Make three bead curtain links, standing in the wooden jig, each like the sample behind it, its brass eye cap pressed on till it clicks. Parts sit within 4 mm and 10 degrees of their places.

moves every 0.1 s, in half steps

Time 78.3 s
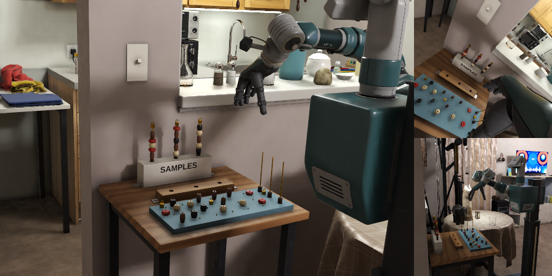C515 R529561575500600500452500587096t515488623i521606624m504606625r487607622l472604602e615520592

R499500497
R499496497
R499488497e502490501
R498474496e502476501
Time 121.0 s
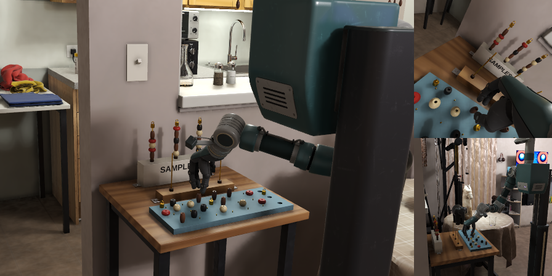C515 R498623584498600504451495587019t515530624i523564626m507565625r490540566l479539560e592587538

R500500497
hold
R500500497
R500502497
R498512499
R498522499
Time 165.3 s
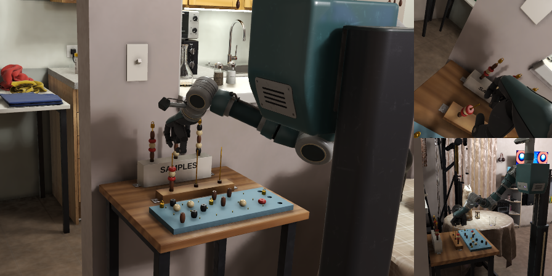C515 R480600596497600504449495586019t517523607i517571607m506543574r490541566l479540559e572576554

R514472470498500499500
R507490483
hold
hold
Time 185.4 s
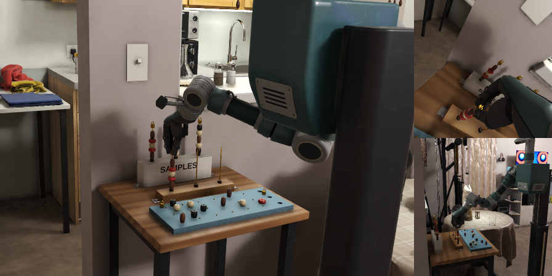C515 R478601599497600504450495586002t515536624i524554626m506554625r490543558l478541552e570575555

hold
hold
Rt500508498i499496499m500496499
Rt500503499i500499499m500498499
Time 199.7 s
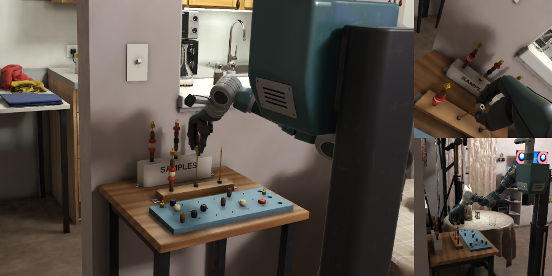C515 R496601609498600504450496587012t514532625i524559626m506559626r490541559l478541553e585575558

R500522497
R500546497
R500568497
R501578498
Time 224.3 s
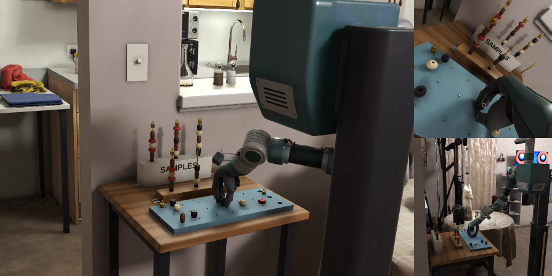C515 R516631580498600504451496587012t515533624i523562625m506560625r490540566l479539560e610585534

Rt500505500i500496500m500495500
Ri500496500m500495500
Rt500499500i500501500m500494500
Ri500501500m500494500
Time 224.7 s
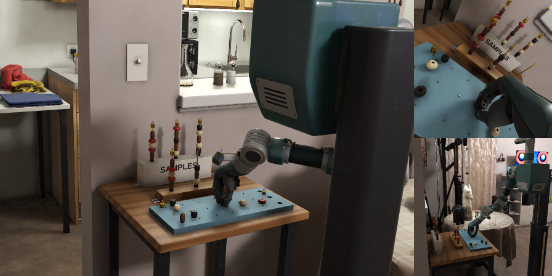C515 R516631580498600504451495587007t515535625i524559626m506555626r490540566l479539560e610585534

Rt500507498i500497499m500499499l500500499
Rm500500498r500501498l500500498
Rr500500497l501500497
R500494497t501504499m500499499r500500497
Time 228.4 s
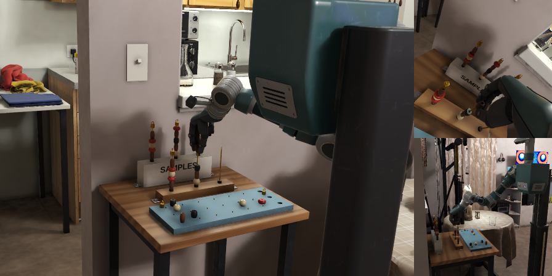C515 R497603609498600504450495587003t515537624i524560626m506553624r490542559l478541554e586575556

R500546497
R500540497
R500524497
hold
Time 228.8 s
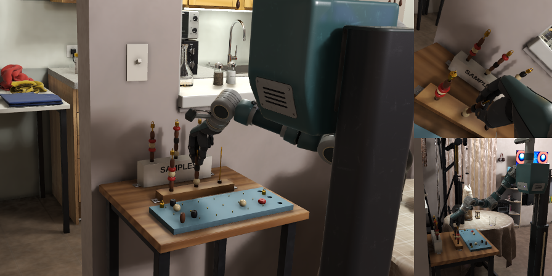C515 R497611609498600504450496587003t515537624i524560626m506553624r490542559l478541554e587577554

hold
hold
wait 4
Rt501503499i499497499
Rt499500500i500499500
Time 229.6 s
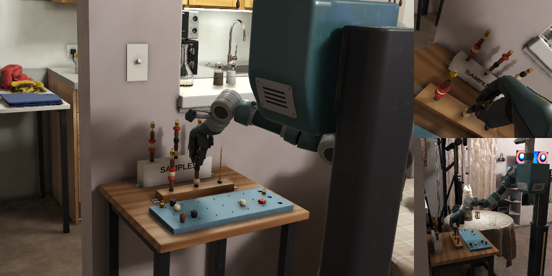C515 R497611609498600504450495587004t515537624i524560626m506553624r490542559l478541554e587577554

Rt500499500i500501500m500501500
Rt500499500i500502500m500502500
Rt501498500i500503500m500503500
Rt500497500i500503500m500504500
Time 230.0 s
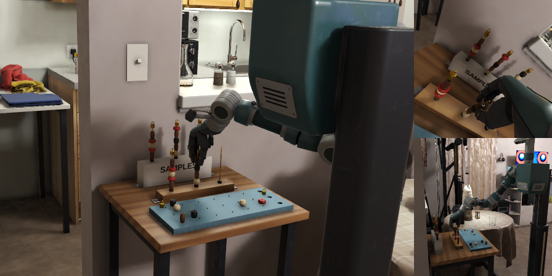C515 R497611609498600504450495587009t515535624i524563626m506555624r490542559l478541554e587577554

Rt500494500i500504500m500509501r500500502l500500502
Ri500501500r500499505l500499504
hold
Rm500502500r500498503l501499503
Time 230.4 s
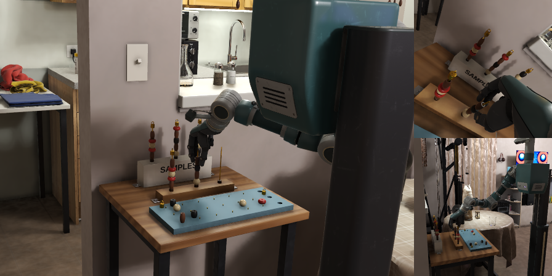C515 R497611609498600504450495587019t515530624i524564626m506563625r490540564l478540558e587577554

Rr500500502
Rr500500502
R500486497l500500501
R500466497
R500444493
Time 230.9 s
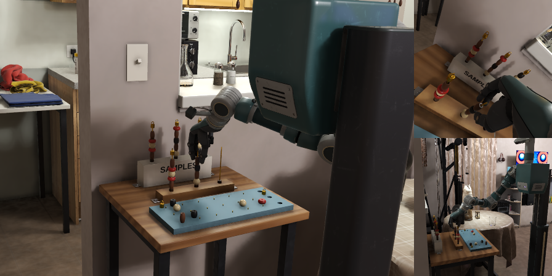C515 R497608609498600504450495587019t515529624i524564626m506564625r490540566l479539559e586577555

R505426486
R511430478
R514450470
R512474472
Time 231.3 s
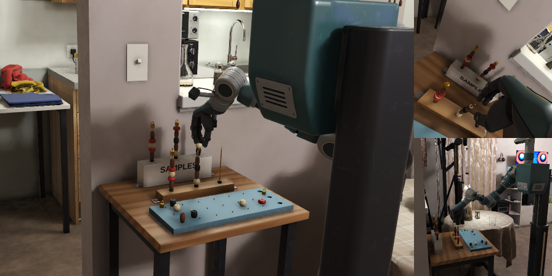C515 R499595605498600504450495587019t515529624i524564626m506564625r490540566l478539560e587575557

R507490483
hold
hold
hold
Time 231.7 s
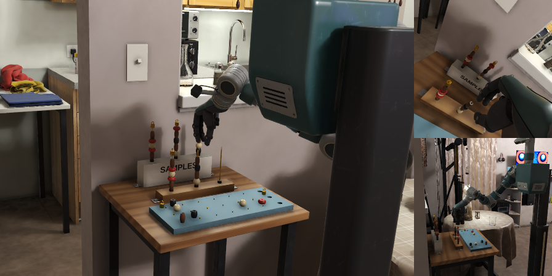C515 R500593604498600504450495587019t515529624i524564626m506564625r490540566l478539560e588575557

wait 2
Rt500496501i499506501m500497498
Rt500483502i498520502m499485486
Rt500469501i496532501m499482469
Rt500466498i494532497m500486459
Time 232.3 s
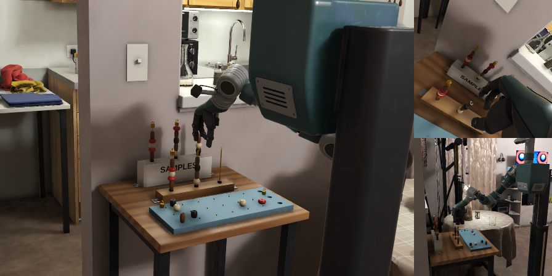C515 R500593604498600504450496587040t515512627i522586628m505548608r490540566l478539560e588575557

Rt500476496i494520495m501495468
Ri495509497m501500484
Rm501500494
Ri499503499
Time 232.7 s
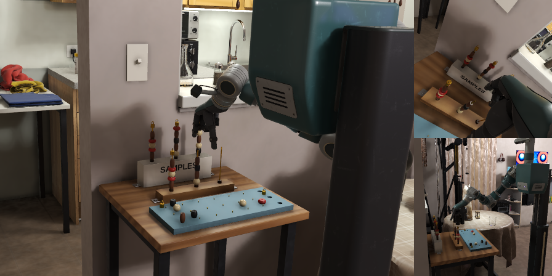C515 R500593604498600504450495587070t515489623i515604624m506544576r490540566l478539560e588575557

hold
hold
R514506483t500510502i500495502e521500498
R532514469t500515501i500489501
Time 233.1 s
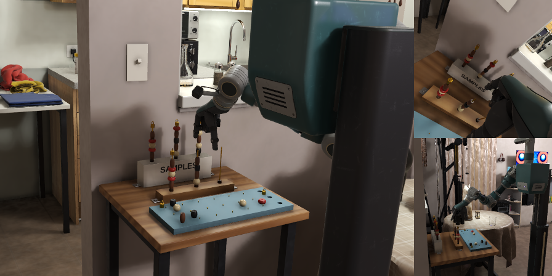C515 R502594602498600504450495587064t515494624i515602625m507543575r490540566l478539560e590575556

R558532463t500515498i500489501
R576548466t500511492i500489496
R585560470t501511485i500488488
R586564473t501510486i501487483
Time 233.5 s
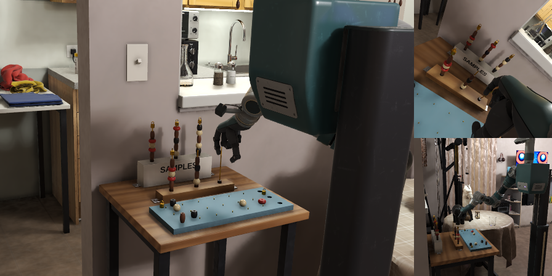C515 R519605595498600504450495587035t516512613i515583617m507543575r490540566l478539560e607578548

R586564475t501511490i501489487
R586562475t500506496i501491494
R583562476t500506499i500497499
R578560477t500500499
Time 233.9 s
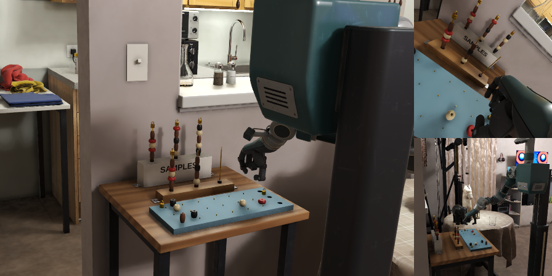C515 R537619590498600504450496587022t516521607i516573608m507543575r490540566l478539560e627574538

R560552481t500502499i500498499m500500498r500500499l500500499
R538540488t500499500i500498500m500500499r500499500l500499500
R517522493t500498500i500499500r500500501
R505508496t501502500i501496500m500500499r500500499l501500499
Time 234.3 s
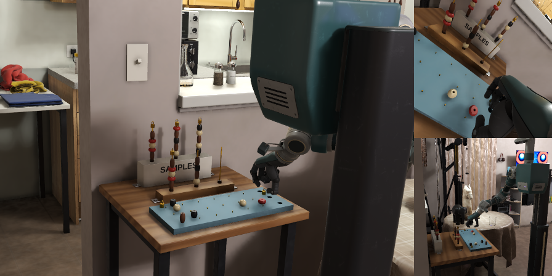C515 R545626588498600504451496587022t516520606i517572607m507543574r490540566l478539560e635571533

Rt500501500i500499500m500500501r500501500l501500500
Rt500504499i500498499m500500499r500500498l500501499
R498500496t500501500i499501500m500500501r500500501l500500501
R498512496
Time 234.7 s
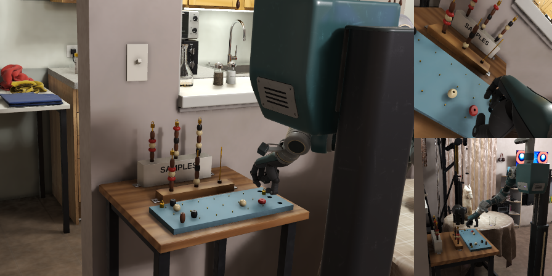C515 R545627588498600504451496587018t516523606i517570607m507543574r490540566l479539559e635571533

R500526497i500501501
R501534498
R501536498e497504498
R500530497
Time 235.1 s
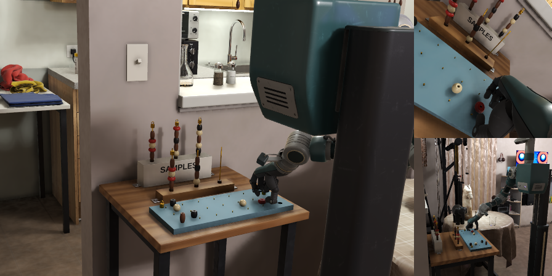C515 R545634588498600504451496587019t516523606i517571608m507543574r490540566l479539560e633573531

R498520499
R500510497
hold
R500500497
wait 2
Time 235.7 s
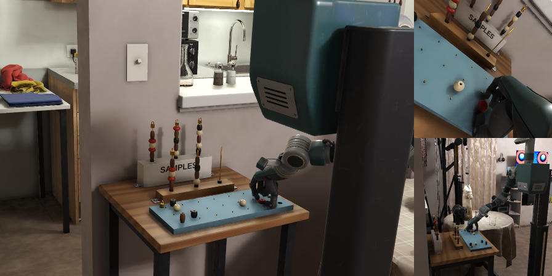C515 R545636588498600504451496587019t516523606i517571608m507543574r490540566l479539560e633574531

hold
Rt501505500i501495500
hold
Ri500495500
Ri500495500
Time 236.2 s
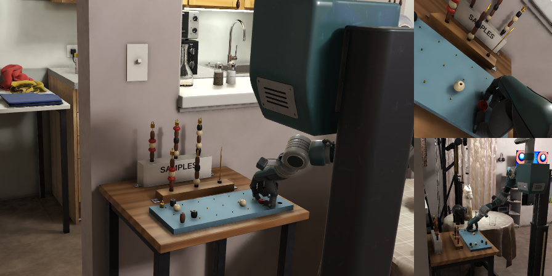C515 R545636588498600504451496587011t517528606i518565608m507543574r490540566l479539560e633574531

Rt500501500i500495500
Rt500502500i501495500
Rt500499500i500499500
Rt500501499i500498498m500500499r500500499l500500499
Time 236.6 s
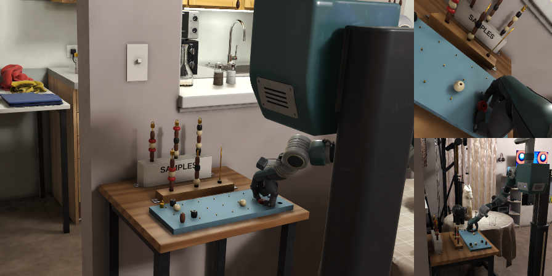C515 R545636588498600504451496587010t517528606i518562608m507543574r490540566l479539560e633574531

Rt500503499i500497498m500500497r500500497l501500497
hold
R500492497t501504499i501496499m500500497r500500497l501500497
R500484497m500500497r500500497
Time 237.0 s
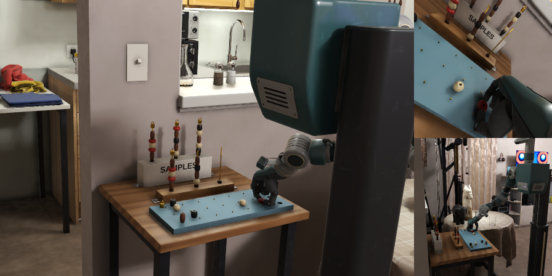C515 R545635588498600504451496587007t518530606i518562608m507544571r490540563l479539556e633574531

R496470499m500500497r500500497l500500498
R490452500t500502499m500500497r500500497l500500498
R473442508
R447438519m500500497r500501498l500501498
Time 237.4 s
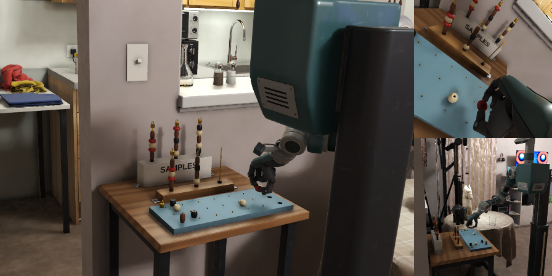C515 R541625590498600504451496587007t518530607i518562608m507544567r490540559l479539554e632573534

R427440527
R419442528
R418444530m500501499r499501499l500501499
R418444530500498500500
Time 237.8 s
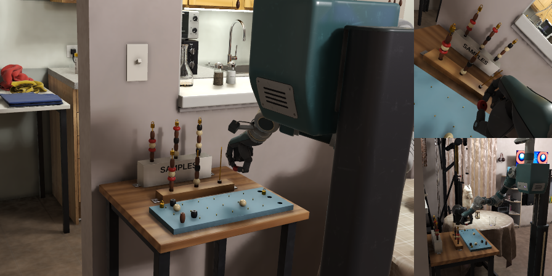C515 R523613597498600504450496587007t518530607i518562608m507544565r490541558l478541552e616577543

R416444529
R416444531
R418448530
R422452530
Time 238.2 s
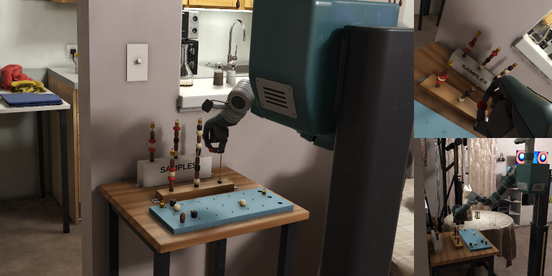C515 R505602604498600504449496586007t518530607i518562608m507545565r490542558l478541552e597577553

R435464530e433482536
R452482527e453482525
R470494518
hold
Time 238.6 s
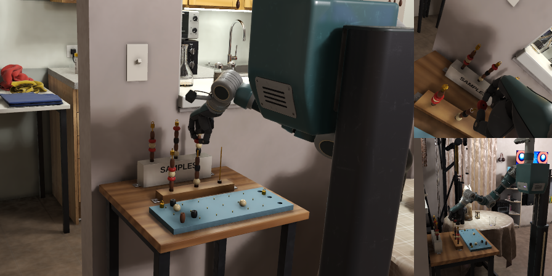C515 R496598609498600504449496586007t518530607i518562608m507545565r490542558l478541552e585574558

hold
hold
hold
R500510497
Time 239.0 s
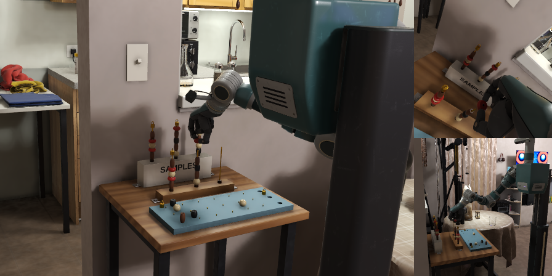C515 R496598609498600504449496586007t518530607i518562608m507545565r490542558l478541552e585574558

R500520497
R501524498
R500520500
R502516501
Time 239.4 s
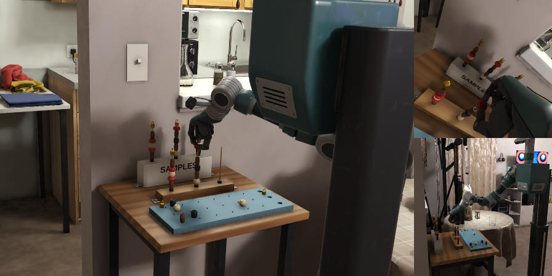C515 R496603610498600504449496586007t518530607i518562608m507545565r490542558l478541552e586575557

R500512500
R500512500
R500510497
R500506497
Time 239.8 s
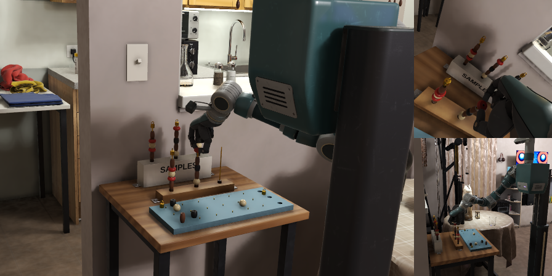C515 R497606610498600504449496586007t518530607i518562608m507545565r490542558l478541552e586576556

hold
hold
hold
R498512496
R498524496
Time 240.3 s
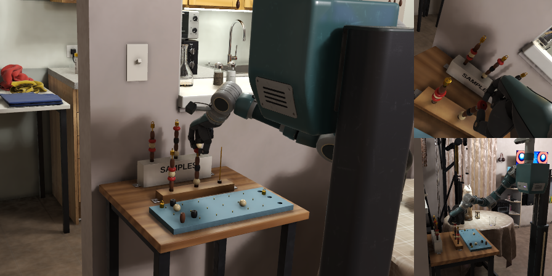C515 R496607610498600504449496586007t518530607i518562608m507545565r490542558l478541552e586576556

R498518496
R500506497
hold
hold
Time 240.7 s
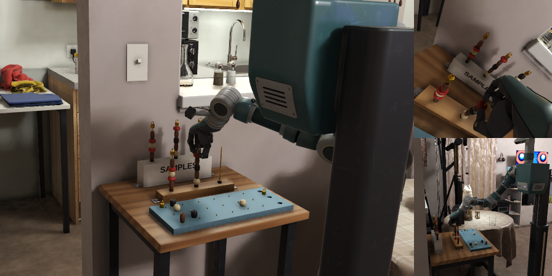C515 R496609610498600504449496586007t518530607i518562608m507545565r490542558l478541552e586577555

Rt499501499r500501500
Ri500499500r500501500
Rt500499500i500501500r500499500
Ri500501500r500499500
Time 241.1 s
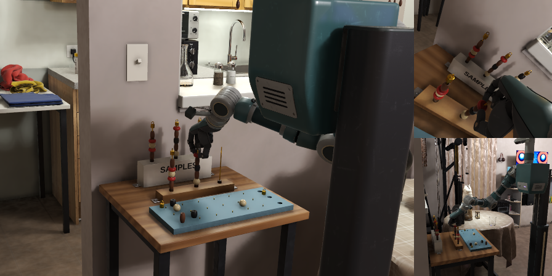C515 R496609610498600504449496586008t518530606i518563609m507545565r490542558l478541552e586577555

Rt500497500i500502499
Rt500497500
Rt499494501i499506500m500500502r500500501l500500501
Rt499495500i499507500m500499505r500498503l500500503
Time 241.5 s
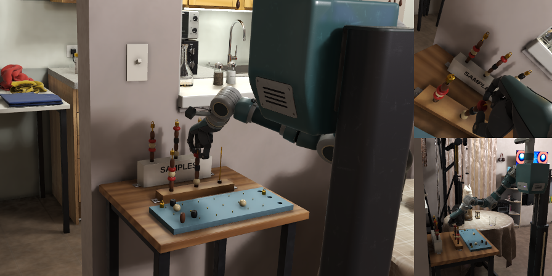C515 R496609610498600504449496586014t518526607i518566608m507545565r490541558l478541552e586577555

Ri499505500m500499507r500499506l500499503
hold
Rm499500504r500501503l501498503
Rr500500502l501499503
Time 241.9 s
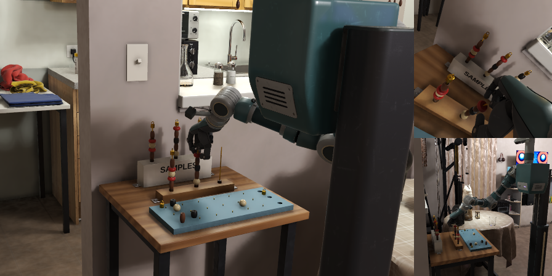C515 R496609610498600504449496586019t517523607i517571608m506543572r490540564l478539556e586577555

R500496497m500500502r500500502
R500484497l500500502
R501470496
R505456486
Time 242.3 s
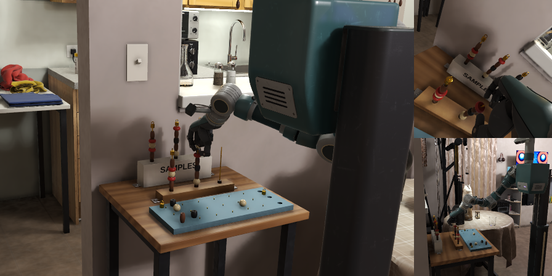C515 R496606610498600504449496586019t517523606i517571608m506543574r490540566l478539559e586576556

R512450476
R514460473
R511476474
R506490482
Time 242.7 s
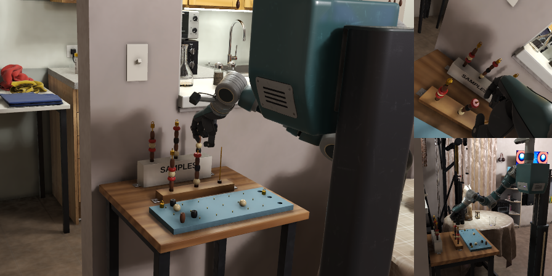C515 R499598605498600504449495586019t517523607i517571608m506543574r490540566l478539559e588576556

hold
hold
hold
R500498497
Rt500498504i500504505m500500504
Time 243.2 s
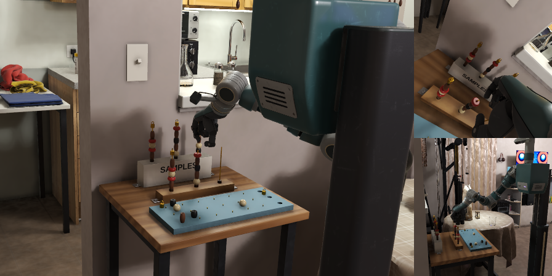C515 R499598604498600504449496586019t517523607i517571608m506543574r490540566l478539559e589576556

Rt501489513i501514514m499505522
Rt502477517i501526516m498528544
Rt498471511i506524510m498552543
Rt498478503i506517501m499550524
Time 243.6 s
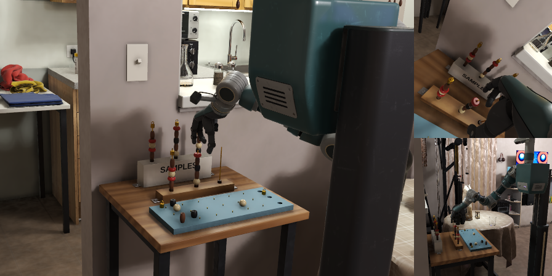C515 R499598604498600504449496586070t518499624i519599626m504571620r490540566l478539559e589576556

Rt497489499i505507499m503535506
Rt499496499m502516500
hold
hold
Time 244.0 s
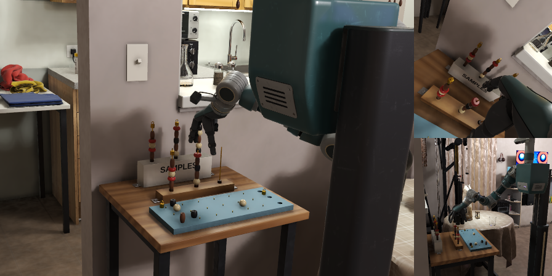C515 R499598604498600504449496586096t515488623i524605624m506606626r490540566l478539559e589576556

R515502486t500502501i500495501m500498500
R535510475t500508501i500489501m500492500
R563522481t500512501i500486500m500489499e569504483
R583534490t500513501i500489500m500489500e588498479
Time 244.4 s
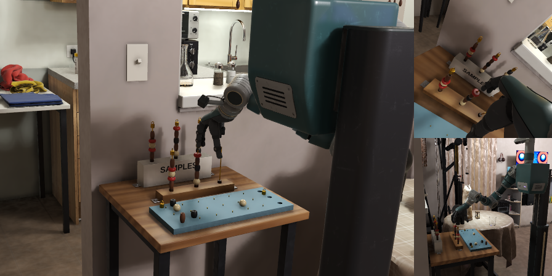C515 R507600601498600504450495586086t515494624i524594625m506598625r490540566l478539559e597577553

R593542500i500489500m500488500e596494475
R594546505i500487500m500488500e593488473
R593546507500502500500t499503498i500488500m500488500e591480472
R592544509t500508499i500488500m500488500
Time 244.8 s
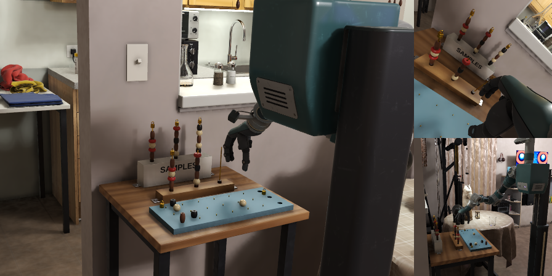C515 R528610603498600504450496587061t515504625i524578625m506583625r490540566l478539559e617574547

R590544508t500510500i500488500m500488500
R586542507t500512500i500488500m500488500
R565538505t500511500i500495500m500488500
R540532502t500511500i500497500m500495500
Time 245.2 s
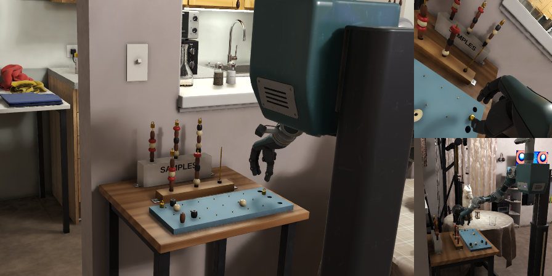C515 R545620605498600504450496587032t515518624i524565626m506567625r490540566l478539559e632569542

R517518500t500511500m500496500
Rt500501500i500497500
Rt500504499i500496499m500495499r500500498l501501499
Rt500504500i500500499m500499500r500500501l500500501
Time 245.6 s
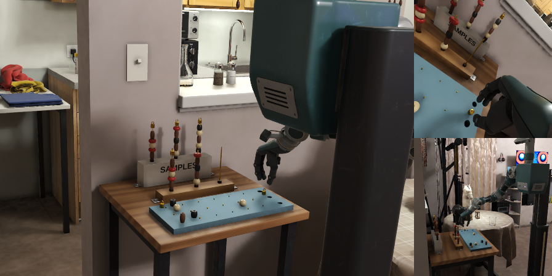C515 R548622605498600504451496587021t515525624i524562625m506563625r490540565l479539559e633568541

R500502497t500505499i500499499m500499499r500500501l501500500
R501514496t500503500i500502500m500502500l500500501
R501528496t500502500i500500501m500499500r500500499
R500534497t500500501i500501501m500501501r500501500
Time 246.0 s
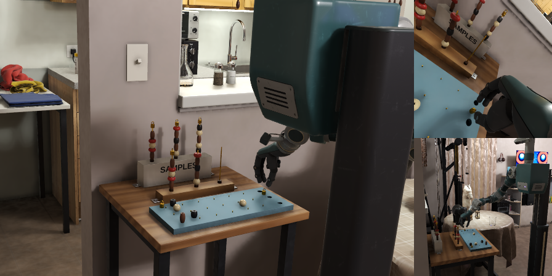C515 R548625605498600504451496587017t515530624i524563625m506562625r490540566l479539560e633569540

R500532497t500503500i500499500m500499500r500500499
R500526497t499500500i500501500m500501500r500500501
R500520497t500499500i500501500
R500510497
